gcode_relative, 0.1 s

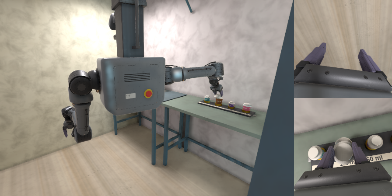R 187 -954 931, 14 -65 -74, -98 -21 0, 52. L 500 332 676, 7 -6 -100, -19 -98 4, 94. Base. Camera -745 277 1299, 86 -43 -28, -45 -89 -1

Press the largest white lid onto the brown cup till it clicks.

T1 G91 G1 X1.5 Y-6.4 Z-2.7 A0.0 B0.0 C0.0 S47.9
